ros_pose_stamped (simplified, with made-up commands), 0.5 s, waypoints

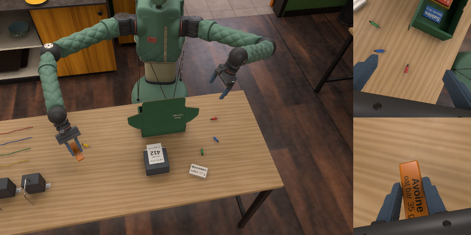R 1051 -378 82, 56 39 -73, 58 -81 1, 33. L 794 322 302, 14 -35 -93, -92 -39 1, 104. Base. Camera 1783 81 1423, -58 3 -81, 0 100 4
right_pose: {position: {x: 1.0508, y: -0.3780, z: 0.0823}, orientation: {x: -0.884, y: -0.287, z: -0.353, w: 0.108}}
right_gripper: {position: 0.0328}
left_pose: {position: {x: 0.7936, y: 0.3217, z: 0.3015}, orientation: {x: 0.818, y: -0.542, z: 0.158, w: 0.110}}
left_gripper: {position: 0.1040}
base: {forward: 0.0000, left: 0.0000, turn_left: 0.000}

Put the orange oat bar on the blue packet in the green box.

right_pose: {position: {x: 0.9541, y: -0.2656, z: 0.1085}, orientation: {x: -0.904, y: -0.253, z: -0.334, w: 0.084}}
right_gripper: {position: 0.0302}
left_pose: {position: {x: 0.8438, y: 0.2537, z: 0.2373}, orientation: {x: 0.738, y: -0.601, z: 0.238, w: 0.194}}
left_gripper: {position: 0.0950}
